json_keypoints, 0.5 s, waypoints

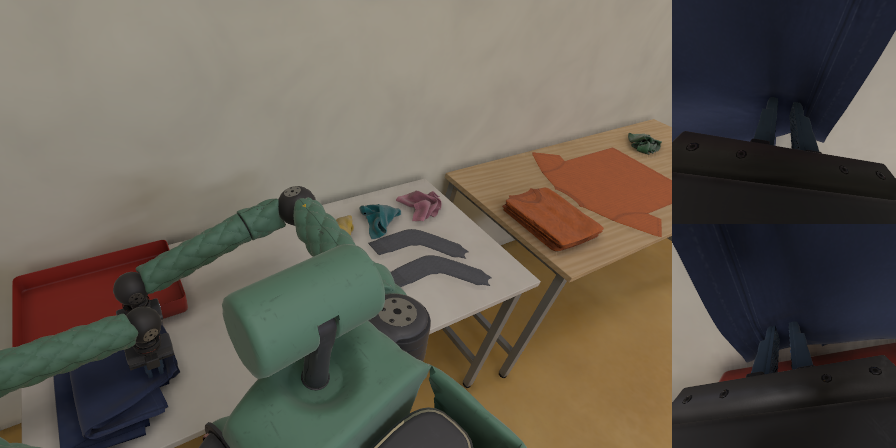R 700 65 849, 0 0 -100, 25 97 0, 14. L 575 99 849, 1 2 -100, -25 -97 -2, 17. Base. Camera -188 267 1990, 51 -57 -65, -69 -72 9
{"right": {"points": [699.7, 64.3, 968.6, 695.6, 48.2, 848.5, 704.3, 81.5, 848.6]}, "left": {"points": [573.9, 96.6, 969.1, 570.6, 81.3, 848.7, 579.9, 117.0, 849.6]}, "base": [0.0, 0.0, 0.000]}

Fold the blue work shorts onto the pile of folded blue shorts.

{"right": {"points": [701.1, 63.0, 982.2, 696.5, 45.2, 862.2, 705.6, 80.5, 862.2]}, "left": {"points": [574.4, 97.8, 980.6, 569.7, 80.1, 860.6, 578.9, 115.2, 860.5]}, "base": [-0.2, -0.3, -0.001]}
